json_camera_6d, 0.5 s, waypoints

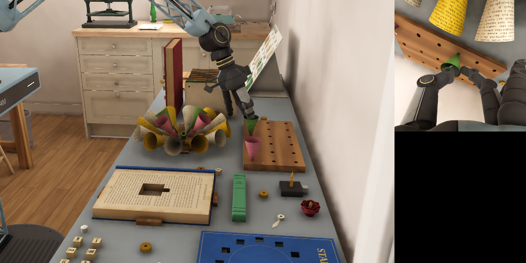R 171 -57 1359, 41 89 20, -18 -14 97, 0, tips 0 -14 176, 30 120 161, 0 9 179, -30 120 161. Base. Camera 1379, 0 -92 -38
{"arm": {"position": [0.171, -0.057, 1.359], "rotation": [-0.891, 0.441, -0.105, -0.183, -0.139, 0.973], "gripper": 0.000, "thumb": [0.000, -0.014, 0.176], "index": [0.030, 0.120, 0.161], "middle": [0.000, 0.009, 0.179], "ring": [-0.030, 0.120, 0.161]}, "base": [0.000, 0.000, 0.000]}

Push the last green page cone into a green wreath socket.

{"arm": {"position": [0.163, -0.093, 1.333], "rotation": [-0.903, 0.422, -0.082, -0.161, -0.156, 0.974], "gripper": 0.000, "thumb": [0.000, -0.005, 0.173], "index": [0.030, 0.112, 0.167], "middle": [0.000, -0.004, 0.173], "ring": [-0.030, 0.111, 0.168]}, "base": [0.000, 0.000, 0.000]}
